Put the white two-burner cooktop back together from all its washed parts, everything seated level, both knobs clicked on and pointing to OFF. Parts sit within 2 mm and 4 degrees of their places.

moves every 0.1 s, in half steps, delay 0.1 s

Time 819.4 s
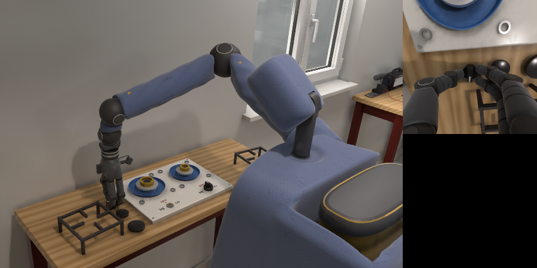C523 R430706571500600500556500417022t500477676i515520678m485522678e526579606

Rt500504500i500496500m500496500
Rt500504500i500496500m500496500
Rt500504500i500496500m500496500
Rt500504500i500501500m500495500
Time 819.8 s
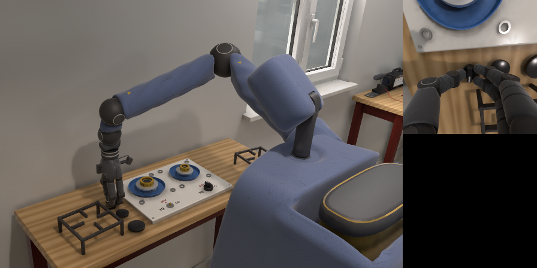C523 R430706571500600500556500417014t500481676i515517678m485518678e526579606

Rt500499500m500495500
Rt500502499i500497499m500497499
Rt500510496i500491497m500492496
Rt500514494i500488496m500490495
Rt500511496i500491497m500491496
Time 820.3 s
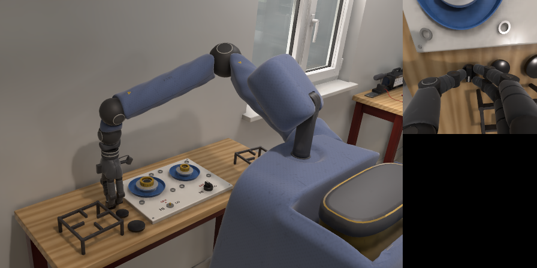C523 R430705571500600500556500417012t500481676i515516678m485517678e526579606

hold
Rt500506498i500495499m500495498
R500498496t500504499i500497499m500496498
R500494496
